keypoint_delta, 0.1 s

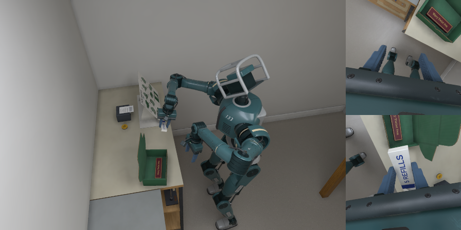R -101 1147 1075, -25 97 -6, -96 -25 -9, 34. L 54 1149 844, -20 98 -9, -38 0 92, 70. Base. Camera 1464, -3 70 71, 100 4 0

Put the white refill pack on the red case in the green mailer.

R500500499495499501504501502 L500500499 B512522473
